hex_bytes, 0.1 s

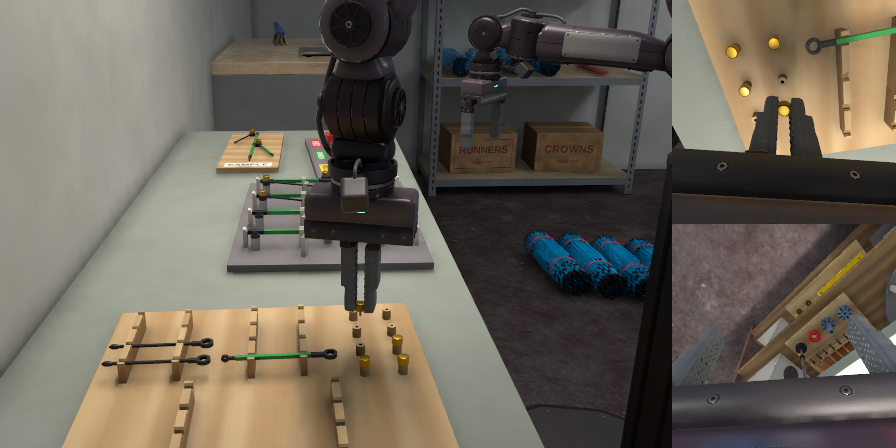R 296 331 1404, 0 100 0, -63 0 -78, 110. L 26 335 676, 0 100 0, -98 0 20, 10. Base. Camera 412, 0 35 94, 100 0 0

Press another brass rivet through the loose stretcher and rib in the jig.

8008008008008008000006E88507FD807800746FFF800800800
